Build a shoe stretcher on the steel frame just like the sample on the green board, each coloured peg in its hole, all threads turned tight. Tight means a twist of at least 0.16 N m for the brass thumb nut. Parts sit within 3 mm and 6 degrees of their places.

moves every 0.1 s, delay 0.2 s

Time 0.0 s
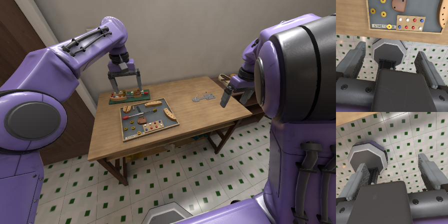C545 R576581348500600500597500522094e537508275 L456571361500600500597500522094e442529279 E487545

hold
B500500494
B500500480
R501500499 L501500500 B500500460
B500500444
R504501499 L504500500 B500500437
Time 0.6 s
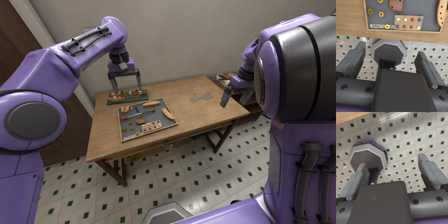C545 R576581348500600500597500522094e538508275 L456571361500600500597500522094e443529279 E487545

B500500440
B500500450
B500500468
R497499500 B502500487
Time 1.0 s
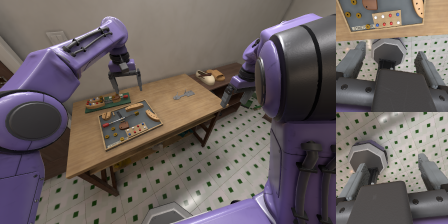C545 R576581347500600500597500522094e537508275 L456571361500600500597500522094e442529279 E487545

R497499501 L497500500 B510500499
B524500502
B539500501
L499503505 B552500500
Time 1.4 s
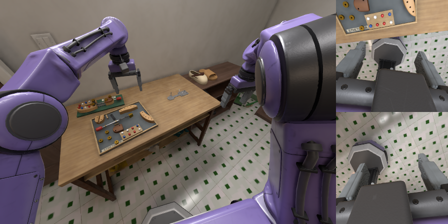C544 R576580348500600501597500522094e537508277 L456570361500600501597500522094e442529281 E487545

B560500499
B566500499
B567500500
B565500500
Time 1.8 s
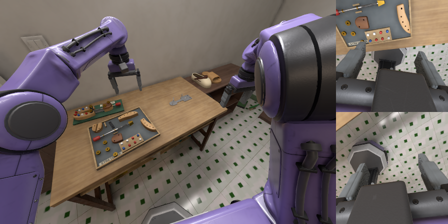C545 R576581348500600500597500522094e537508275 L456571361500600500597500522094e442529279 E487545

B559500500
B550500499
B537500499
B522500500
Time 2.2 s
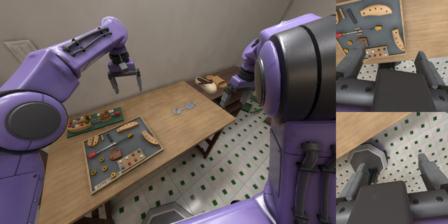C545 R576581348500600500597500522094e538508274 L456571361500600500597500522094e442529278 E487545

B509500502
B501500511
B499500524
R498500500 L498499499 B499500541
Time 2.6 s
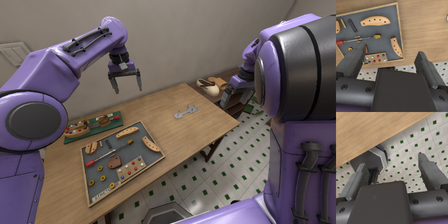C545 R576581348500600500597500522094e537508275 L456571361500600500597500522094e442529279 E487545

B500500554
L496501501 B500500565
R498499500 B500500573
L499499498 B500500579
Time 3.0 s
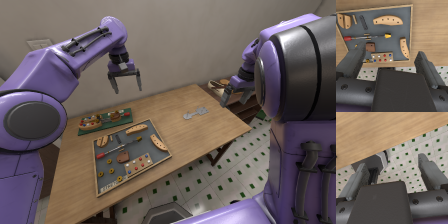C545 R576581348500600500597500522094e537508275 L456571361500600500597500522094e442529279 E487545

B500500581
B500500580
B500500576
B500500569
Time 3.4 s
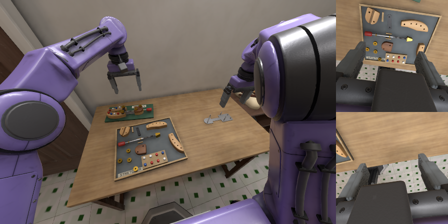C545 R575581348500600500597500522094e537508275 L456571361500600500597500522094e442529279 E487545

B500500560
B500500547
B500500533
R502500499 L502500501 B500500517
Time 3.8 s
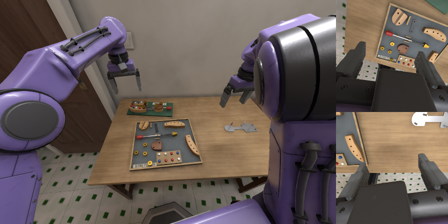C545 R576581348500600500597500522094e537508276 L456571361500600500597500522094e442529279 E487545

hold
R503500499 L503500501
L502500500
hold
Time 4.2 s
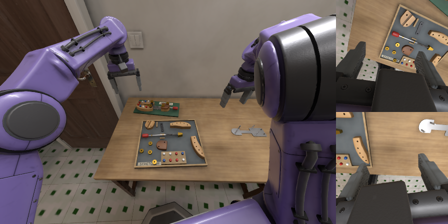C545 R576581348500600500597500522094e537508275 L456571361500600500597500522094e442529279 E487545

hold
hold
hold
E497501
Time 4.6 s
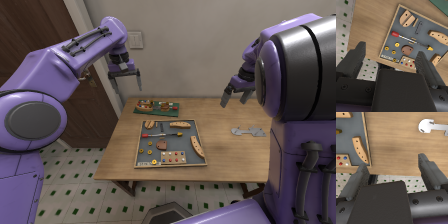C545 R576581348500600500597500522094e537508275 L456571361500600500597500522094e442529279 E487545

E479503
E450508
E420513
E406515
E415514
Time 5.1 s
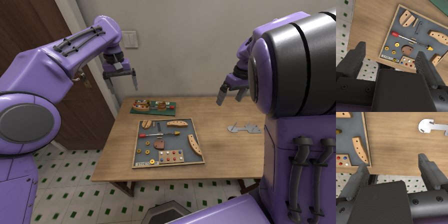C546 R564580355500600500595500532094e533508279 L443570356500600500595500532094e437529273 E481546

E443509
hold
hold
hold
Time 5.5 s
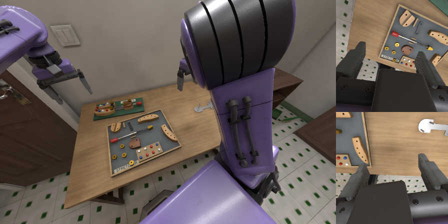C549 R520579370500600500580500561094e515507288 L406569332500600500580500561094e427528252 E462549

hold
hold
hold
R476509494500486500474 L495500496
R452519487500472500500e498500494 L489500490
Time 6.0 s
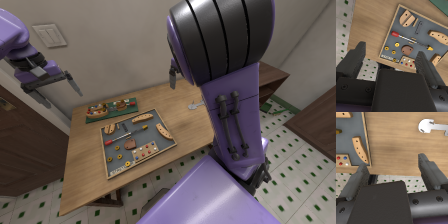C549 R517579370500600500578500562094e514507288 L404569330500600500578500562094e426528250 E461549

R431528481500458500500e503498496 L477500481
R425530479500451500500e507497502 L466500473
R424530479500447500500e508498511 L458500465
R424529480500445501500 L453499460
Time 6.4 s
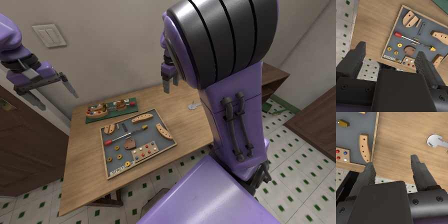C549 R500587366501600500550500587068e514506287 L398569325500600500578500562094e424524246 E461549

R424530480500443501500 L450499457
R424530480500442501500 L449500456
R424530479500441501500 L451500459
R425530480500441501500e483520527 L456500463
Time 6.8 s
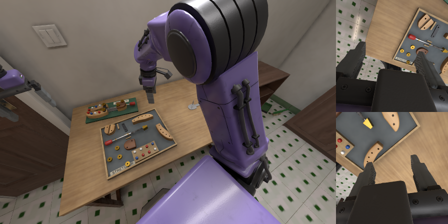C549 R475597359501600500489500599068e512508292 L382569312500600500578500562094e416519236 E461549

R425530480500441501500e480525528 L466500472
R425530481500442501500e475531527 L476499480
R425530481500443501500e469538522 L487500489
R425531481500444501500 L494500494
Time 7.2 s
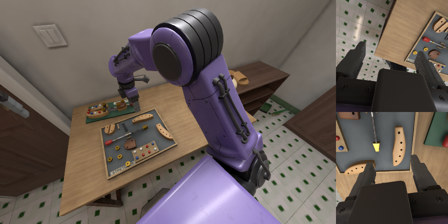C549 R451606353501600500430501571068e506516301 L369569302500600500578500562094e411518229 E461549

R425534480500446501500e465553521
R428537481500449501500e465561519
R440541484500456501500e468563515
R454543488500464502500e475559512
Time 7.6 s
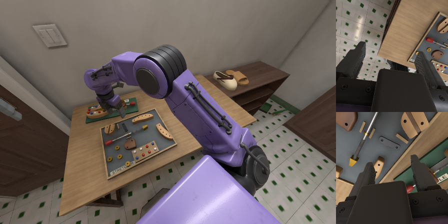C549 R426617347501600500401501517068e494533308 L368569301500600500578500562094e411518228 E461549

R472539493500477502500e483545508
R485532497e491530505
R494521500501496501500e495517502
R498513501
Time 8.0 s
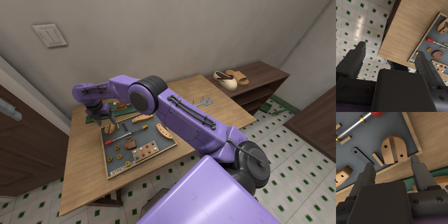C549 R414630343500600499401500484068e487549311 L368569301500600500578500562094e411518228 E461549

hold
hold
hold
hold
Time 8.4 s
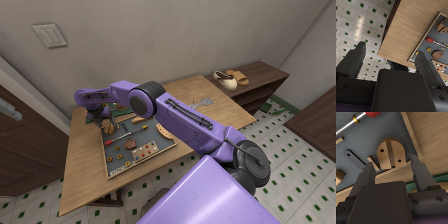C549 R414633344500600500401500484068e487552311 L368569301500600500578500562094e411518229 E461549

R501506500
R501513499500501500500
R501518499
R500518499
R500513500
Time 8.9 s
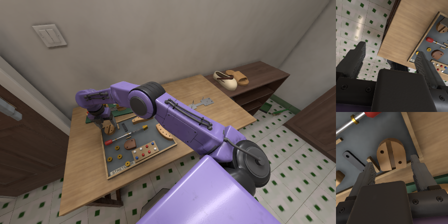C549 R414636343500600500401500484068e486553311 L368569301500600500578500562094e411518229 E461549

R500509500
hold
hold
hold
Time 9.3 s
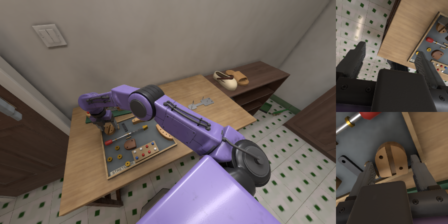C549 R414640343500600500401500484068e486555312 L368569301500600500578500562094e411518228 E461549

hold
R500500500500500500460
R500500500500500500460
R500500500500500500460
R500500500500500500490
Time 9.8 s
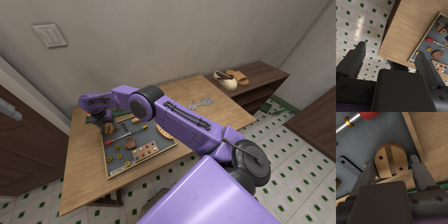C549 R414640343500600500401500484055e486555311 L368569301500600500578500562094e411518229 E461549

R500500500500500500490
R500500500500500500490
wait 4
R501491500
R501481500
R505467502500502500500
R513459504500505500500
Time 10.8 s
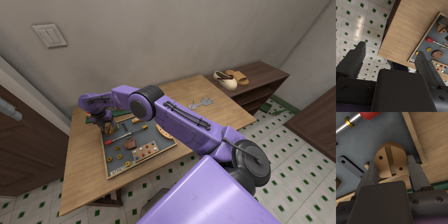C549 R414638343500600500401500484055e486554311 L368569301500600500578500562094e411518228 E461549

R533460512500510500500
R553467519500515500500
R569479526499519500500
R577489528499521500500
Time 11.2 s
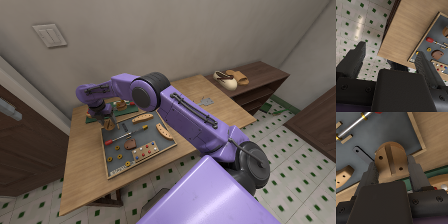C549 R422626347499600501400500493055e493540313 L368569301500600500578500562094e411518229 E461549

R580496529499523499500
R580499529500524499500
R580500529500525499500
R580500529499525499500
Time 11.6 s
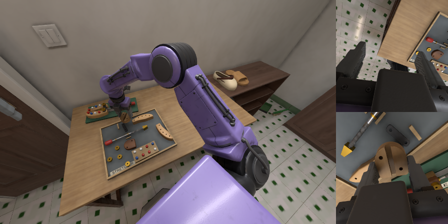C549 R447623356499600500402499518055e508525316 L368569301500600500578500562094e411518228 E461549

R581501530499525499500e539481504
R581501530499526499500
R580501530500526499500
R580500529500526499500
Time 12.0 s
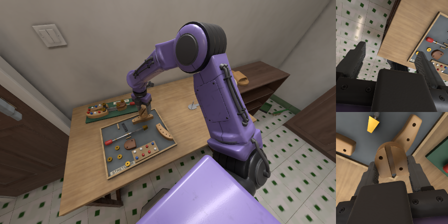C549 R473623365499600500411499545055e521518317 L368569301500600500578500562094e411518228 E461549

R580500529500525500500
R581500529500525500500
R580500530500524500500
R580500530500524499500
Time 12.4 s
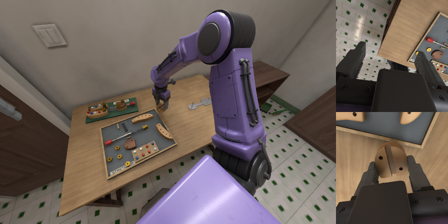C549 R498623374499600500427499568055e534515319 L368569301500600500578500562094e411518229 E461549

R580500530500523499500e529503507
R578501529500522499500
R572502527500518499500
R563505523500515499500
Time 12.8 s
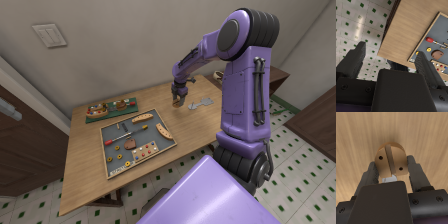C549 R524623384499600500448500585055e545516321 L368569301500600500578500562094e411518228 E461549

R547508517
R532511512500505499500
R517510507
R508507503
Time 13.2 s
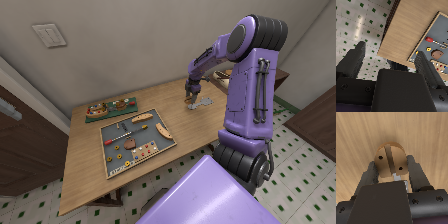C549 R542625390499600500459500591055e552519324 L368569301500600500578500562094e411518228 E461549

hold
R501501500
hold
hold
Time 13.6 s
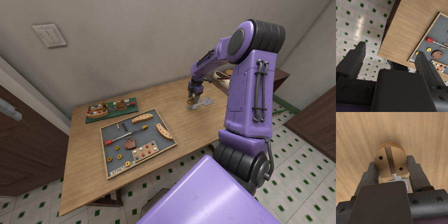C549 R544627391500600500460500591055e552521325 L368569301500600500578500562094e411518228 E461549

hold
R502501501
R504501502
R506502503
R506502503
R506502503
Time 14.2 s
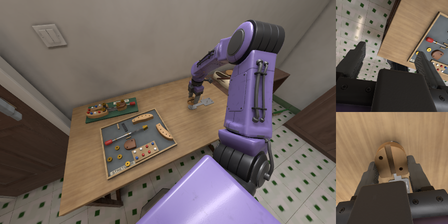C549 R545627392500600500460500591055e553521326 L368569301500600500578500562094e411518229 E461549

R505501503
R506501503
R505502502
R503504501
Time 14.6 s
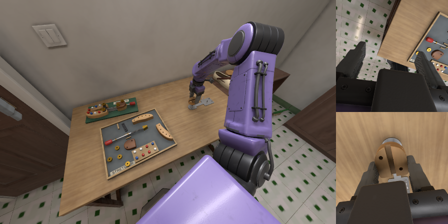C549 R547628393500600500460500591055e554522326 L368569301500600500578500562094e411518228 E461549

R501505500
R500506500
R500506500
R500507500
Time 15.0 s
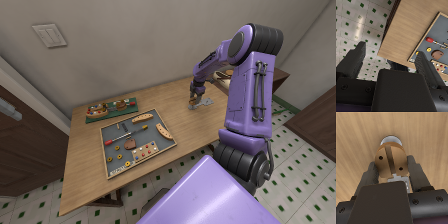C549 R547630393500600500460500591055e554523327 L368569301500600500578500562094e411518228 E461549

R500507500
R500507500
R500507500
R500506500
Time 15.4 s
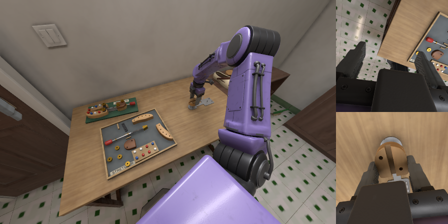C549 R548632393500600500460500591055e554524328 L368569301500600500578500562094e411518228 E461549

R500506500
R500506499
R500507499
R500507499
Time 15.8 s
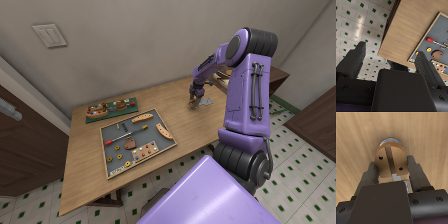C549 R548634393500600500460500591055e554525329 L368569301500600500578500562094e411518228 E461549

R500507500
R500507500
R500507500
R500507500
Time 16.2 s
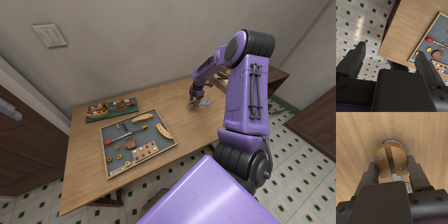C549 R548637393500600500460500591055e554526330 L368569301500600500578500562094e411518228 E461549

R500506500
R500506500
R500506500
R500506500
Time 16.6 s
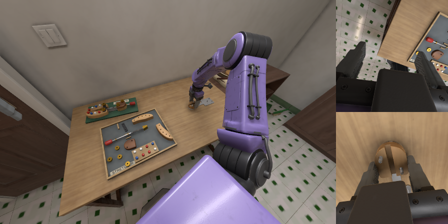C549 R548639393500600500460500591055e554528331 L368569301500600500578500562094e411518228 E461549

R500505500
hold
hold
R500502500500500501500
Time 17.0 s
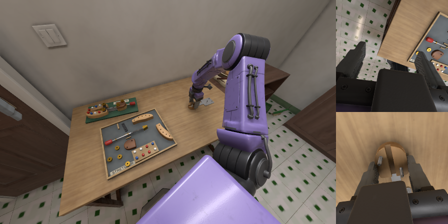C549 R548640393500600500460500591055e554529332 L368569301500600500578500562094e411518229 E461549

hold
hold
R500500500500500500500
hold
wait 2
